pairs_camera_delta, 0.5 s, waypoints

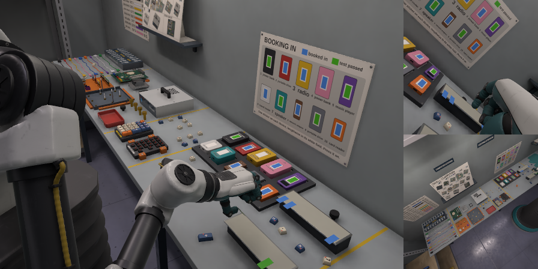R 103 157 764, 43 70 57, 74 -63 22, 32, tips 18 15 115, 15 82 118, 6 43 75, -10 41 66, -21 39 60. Base. Camera 634, 1 -87 -49

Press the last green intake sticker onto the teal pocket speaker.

position x=+0 y=-1 z=+0 grip=+38 thumb thumb_x=-2 thumb_y=-27 thumb_z=+8 index index_x=+0 index_y=+24 index_z=+6 middle middle_x=+0 middle_y=+0 middle_z=+0 ring ring_x=+0 ring_y=+0 ring_z=+0 little little_x=+0 little_y=+0 little_z=+0 | base forward=+0 left=+0 turn_left=+0.0
